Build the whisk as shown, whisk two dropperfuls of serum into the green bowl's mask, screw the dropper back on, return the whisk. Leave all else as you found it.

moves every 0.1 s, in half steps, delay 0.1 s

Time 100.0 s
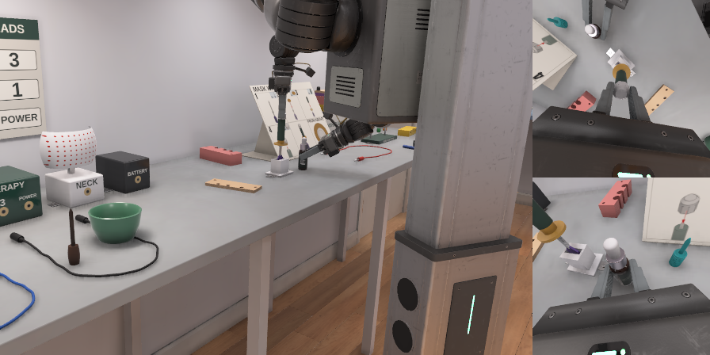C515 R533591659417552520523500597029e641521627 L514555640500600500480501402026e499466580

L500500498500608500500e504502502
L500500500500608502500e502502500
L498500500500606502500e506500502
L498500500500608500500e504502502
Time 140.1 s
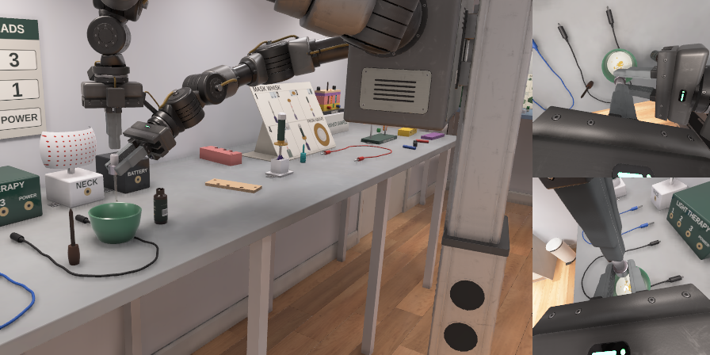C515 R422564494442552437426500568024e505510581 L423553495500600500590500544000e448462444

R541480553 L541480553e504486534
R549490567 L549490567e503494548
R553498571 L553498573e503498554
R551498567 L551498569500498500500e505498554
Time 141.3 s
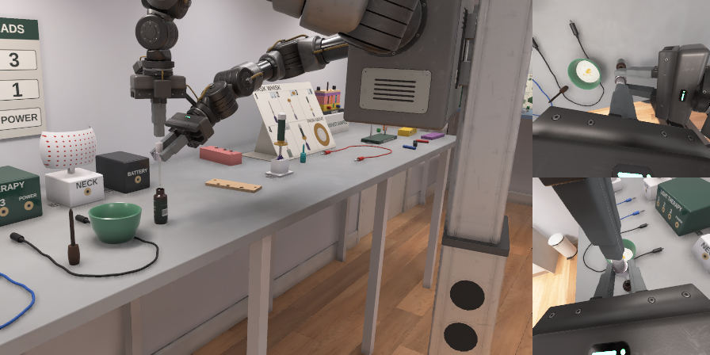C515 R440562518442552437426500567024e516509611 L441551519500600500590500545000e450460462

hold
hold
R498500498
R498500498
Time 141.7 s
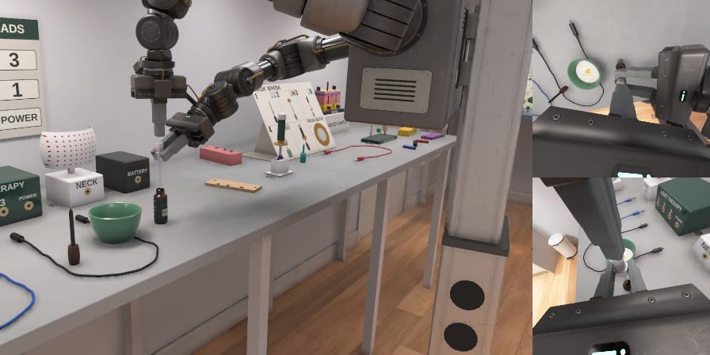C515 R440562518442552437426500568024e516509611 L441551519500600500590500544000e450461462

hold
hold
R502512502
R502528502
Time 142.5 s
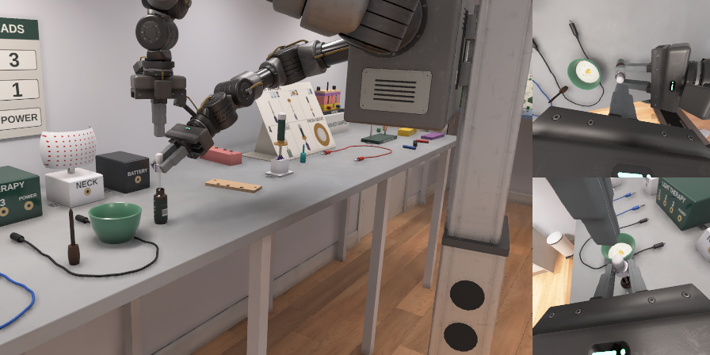C515 R440572518443552437426500567024e517516609 L441551519500600500590500544000e450460462

R502538500
R500524500
hold
R500504500
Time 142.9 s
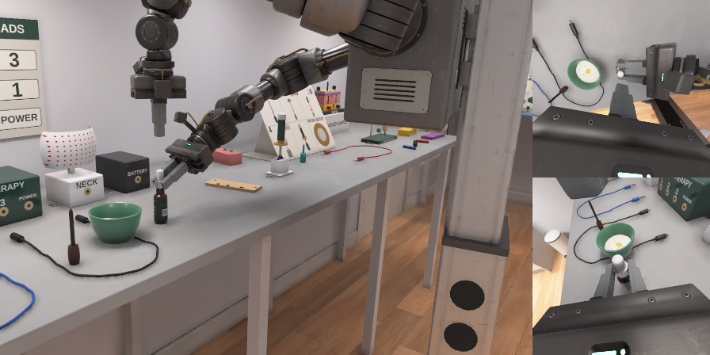C515 R440579518442552437426500567024e517520607 L441551519500600500590500544000e450461462

R502500500
hold
hold
R500504502
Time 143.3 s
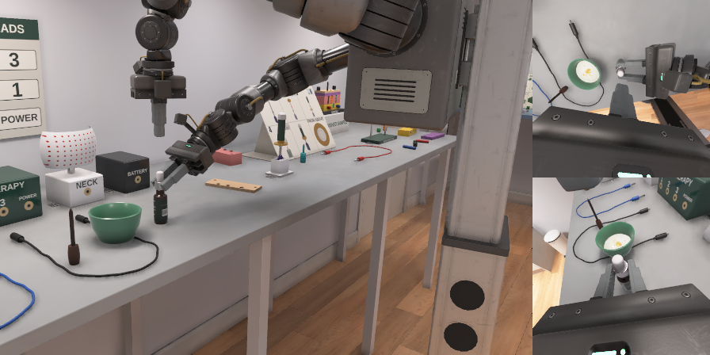C515 R440579518442552437426500567024e517520607 L441551519500600500590500544000e450461462

R500508500
R500510500
R500508500
hold
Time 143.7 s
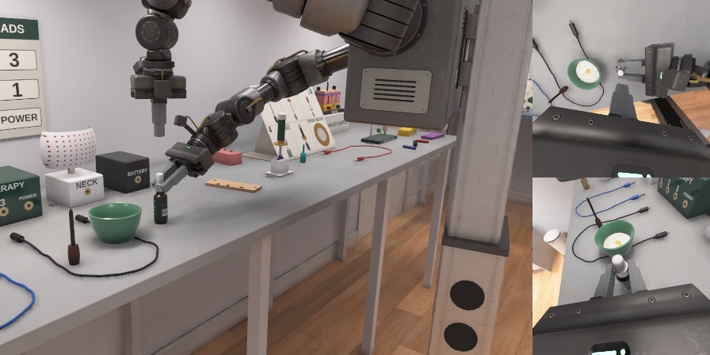C515 R440581518442552437426500567024e518521607 L441551519500600500590500544000e450461462

hold
hold
R500500500500500498528
hold
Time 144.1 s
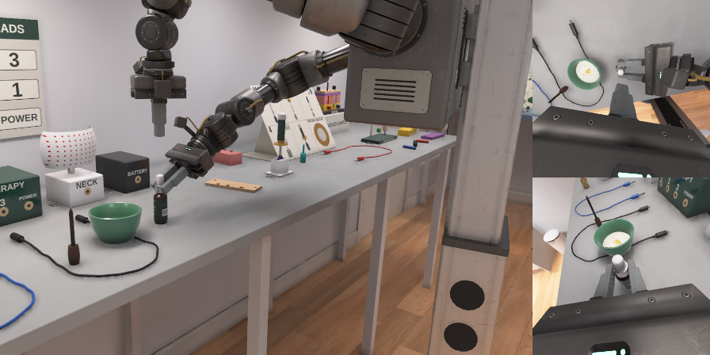C515 R440581518443552437426500568024e518521607 L441551519500600500590500544000e450461462

R502500500500500500500
hold
hold
hold
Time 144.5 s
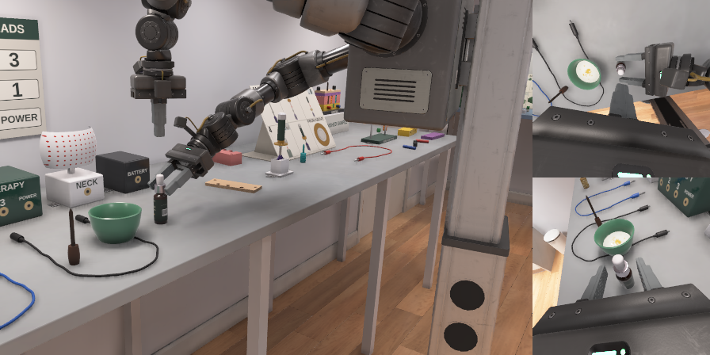C515 R440581518443552437426501568052e518521607 L441551519500600500590500544000e450461462

R506494506
R516488518
R532478536e519480546
R547470551e531474564
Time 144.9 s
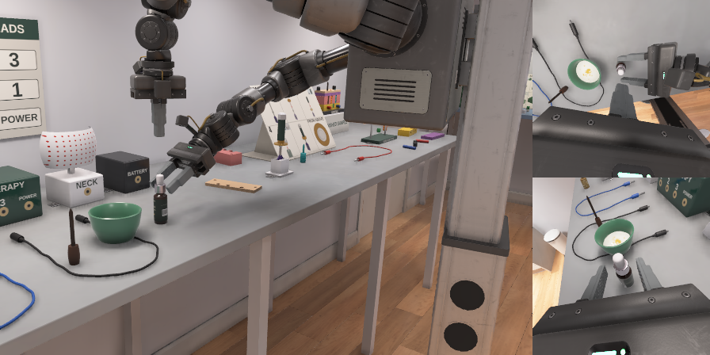C515 R442580519443552437426501568052e519521609 L441551519500600500590500544000e450461462

R559472561498504500500e545480573
R567484567498510500500e557490575
R563494559500510500500
R549498545
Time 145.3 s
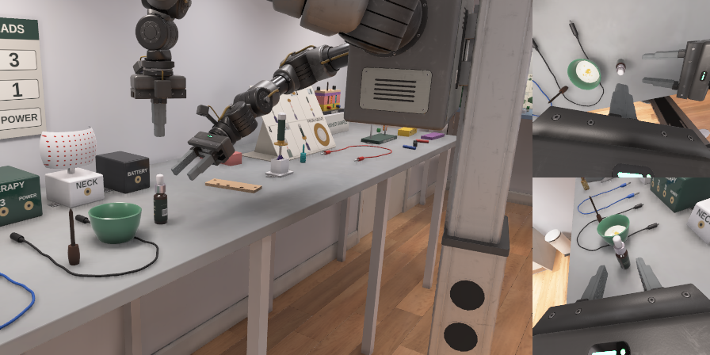C515 R453575532440552439429501570052e528517623 L441551519500600500590500544000e450461462

R528500526
R510502510
hold
hold
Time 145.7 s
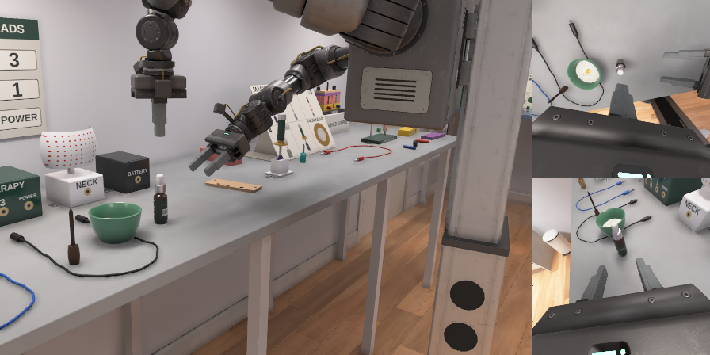C515 R460575538439552440430500572052e534517630 L441551519500600500590500544000e450461462

hold
B500500497
B500500489
B500500477
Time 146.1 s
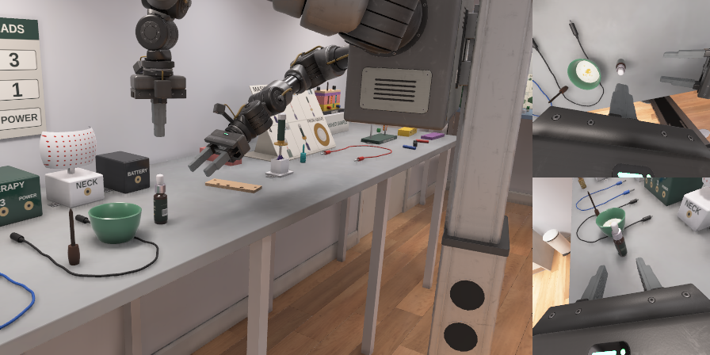C515 R460575538439552440430500572052e534517630 L441551519500600500590500544000e450461463

R502500504 B500500465
B500500454
L502498504500502500500 B500500444
R502498502 L502498504 B500500436
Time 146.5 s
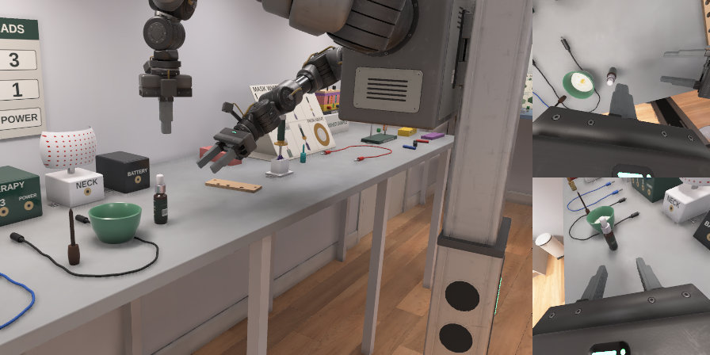C515 R465575550434552447437500578052e547516634 L444551532500600500593500536000e447461475

L502500502 B500500428
B500500423
R502500502 B500500421
B500500419
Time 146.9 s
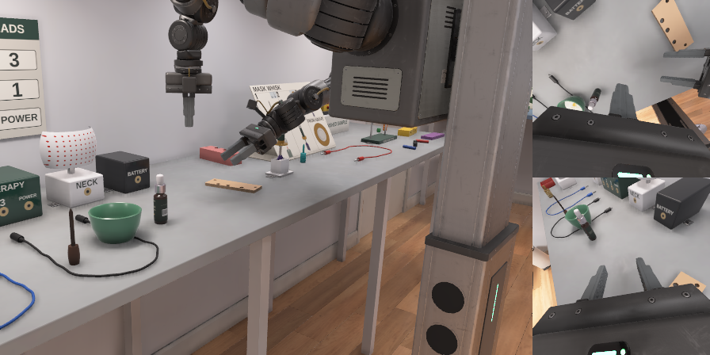C515 R478575573424552461455501589052e576516639 L454551560500600500599500515000e445461503

L502498500 B500500421
B500500423
B500500429
B500500435
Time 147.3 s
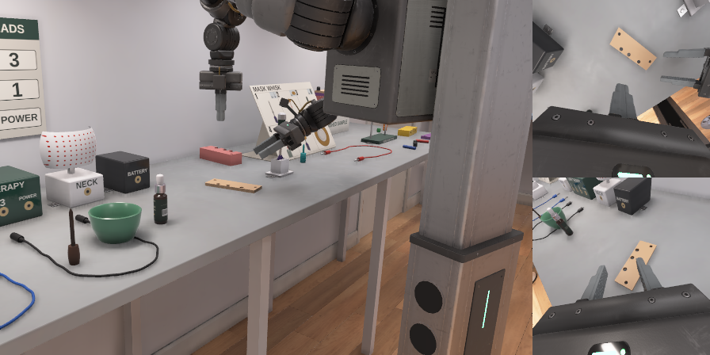C515 R501575598417552482479501598052e616516635 L475551592500600500599500489000e453460542

B500500443
B500500453
R498500498 L498500498 B500500464
L496500496 B500500475
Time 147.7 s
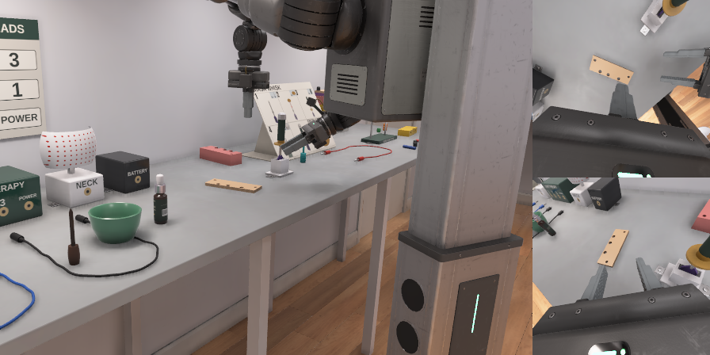C515 R516575608415552494493501600052e632516630 L490551606500600500597500475000e459460557

R496500498 B500500488
R496498496 L496500498
hold
R498500498 L498500498500498500500
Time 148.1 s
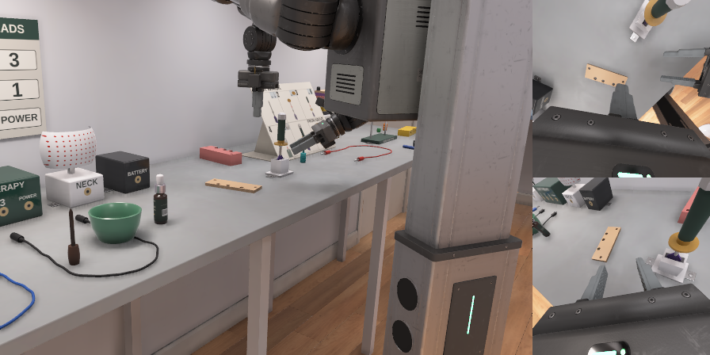C515 R521575611415552498498501600052e638517628 L494551610500600500596500470000e462460563

hold
hold
hold
hold
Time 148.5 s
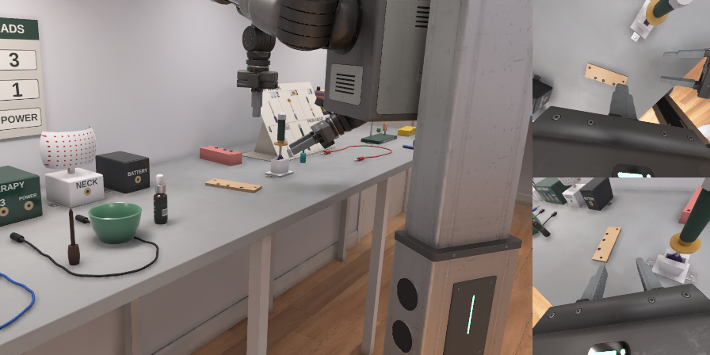C515 R521575611415552498498501600052e638517628 L494551610500600500596500471000e461461563

L506492508500496500540
L514484522500494500540
L529478540500488500540
L543478557500482500540e564484535
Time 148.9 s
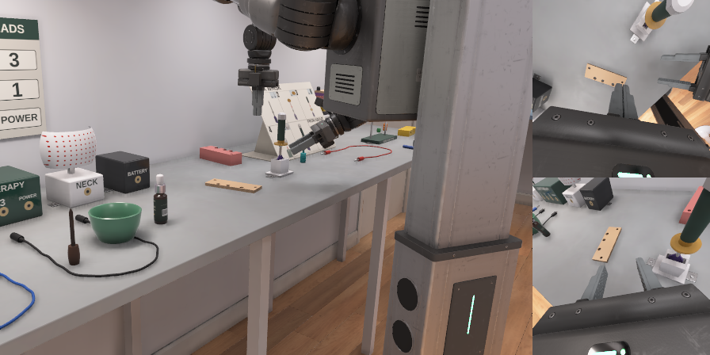C515 R521575611415552498498500600052e638517628 L495549612500600500596500474007e463460564

L555486577500478500530e593484547
L561492589500476500500
L561498585502480500500
L551500573502486500500
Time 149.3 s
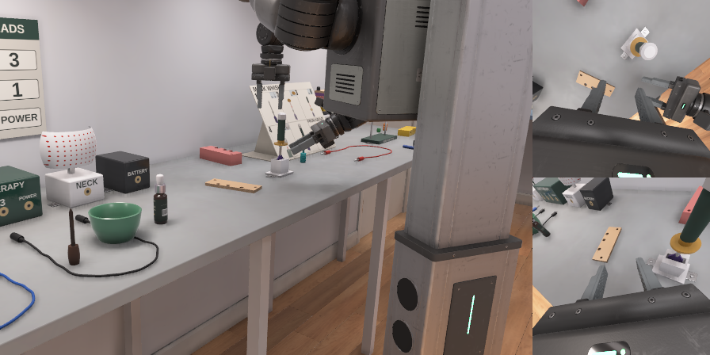C515 R521575611415552498498500600052e638517628 L506546627500600500599500488052e481458573

L537500556502492500500
L524500536
L512500516
hold
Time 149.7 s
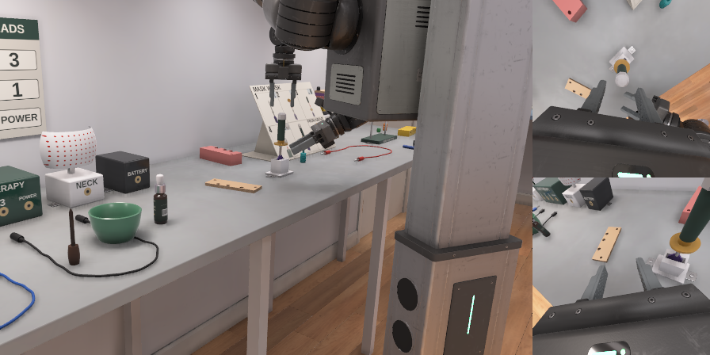C515 R521575611415552498498501600052e638517628 L514546639500600500600500495052e498463580

hold
hold
hold
L498506500500494500500
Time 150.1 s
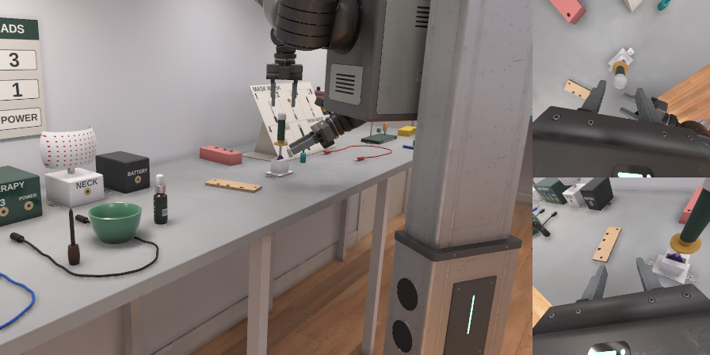C515 R521575611415552498498501600052e638517628 L515546640500600500600500495052e499463580

L498516498500486500500
L496532498498484500500
L496544498498486500492
L498548500500492502500
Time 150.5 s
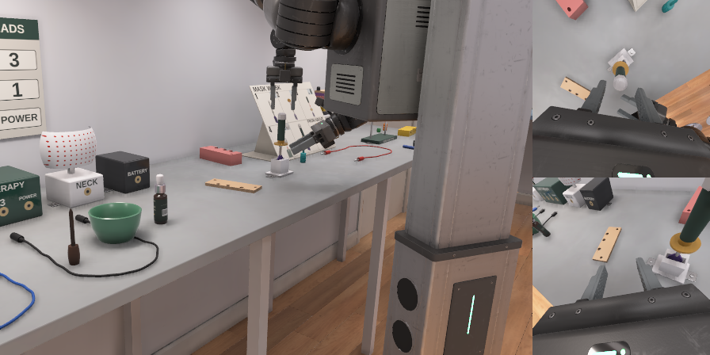C515 R521575611415552498498500600052e638517628 L514551640500600500600500504052e499468581

L500544500
L500536500
L500524500
L500512500
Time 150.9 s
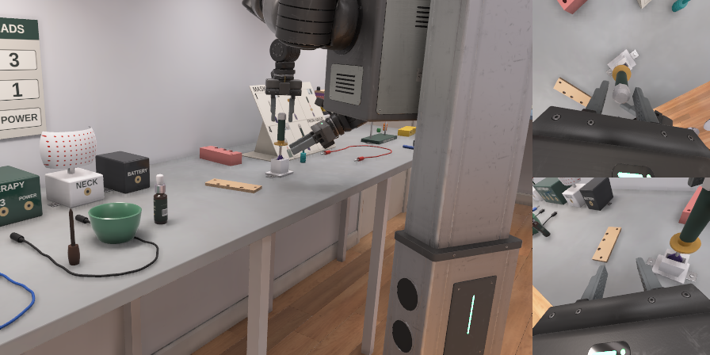C515 R521575611415552498498501600052e638517628 L514559640500600500600500506044e499473582

L500504498
hold
L500500500500500500460
L500500500500500500460
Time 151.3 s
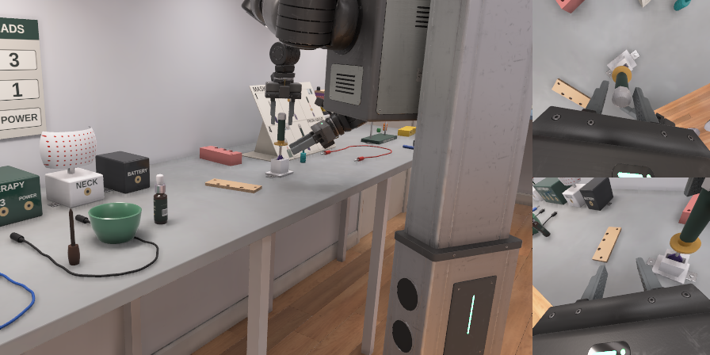C515 R521575611415552498498501600052e638517628 L514560639499600500600501506044e498474582

L500500500500500500460
hold
hold
hold
